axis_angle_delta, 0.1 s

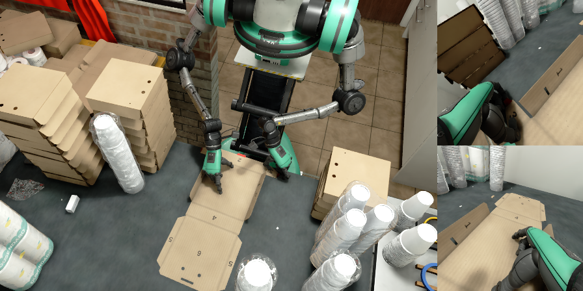R 462 -31 11, 2 43 -90, 100 -1 1, 76, tips 17 -17 121, 15 105 123, 7 44 74, -10 40 66, -22 39 59. L 365 140 -3, 15 -9 -98, -36 -93 3, 23, tips 16 -20 106, 16 -74 108, 6 -43 74, -10 -40 66, -21 -39 60. Base. Camera 1053 185 1192, -51 -21 -83, -35 94 -2

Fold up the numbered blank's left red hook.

right position: -0.3 0.0 -1.9; rotation: -0.69 0.69 -0.19 0.9; gripper: 6.1; thumb: -0.6 1.0 0.2; index: -0.1 -1.4 0.3; middle: 0.0 0.0 0.0; ring: 0.0 0.0 0.0; little: 0.0 0.0 0.0
left position: 0.2 -0.3 -0.1; rotation: 1.00 -0.03 0.00 4.1; gripper: 2.5; thumb: 0.0 0.2 0.2; index: 0.0 0.0 0.0; middle: 0.0 0.0 0.0; ring: 0.0 0.0 0.0; little: 0.0 0.0 -0.1
base: 0.0 0.0 0.0
